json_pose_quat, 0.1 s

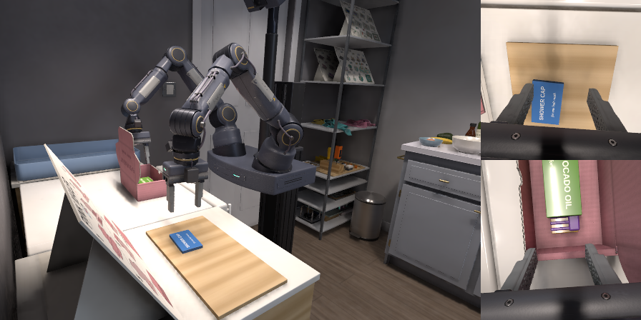R 483 -200 927, 3 34 -94, 100 -7 0, 60. L 543 280 937, 3 -1 -100, -99 10 -3, 67. Base. Camera 906 921 1271, -63 -73 -27, -77 64 5
{"right": {"position": [0.483, -0.200, 0.927], "rotation": [0.118, -0.719, -0.673, -0.129], "gripper": 0.060}, "left": {"position": [0.543, 0.280, 0.937], "rotation": [0.009, -0.672, 0.741, -0.012], "gripper": 0.067}, "base": [0.000, 0.000, 0.000]}

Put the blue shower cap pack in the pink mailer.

{"right": {"position": [0.483, -0.200, 0.924], "rotation": [0.117, -0.720, -0.672, -0.128]}, "left": {"position": [0.566, 0.341, 0.926], "rotation": [0.003, -0.665, 0.747, -0.003]}}
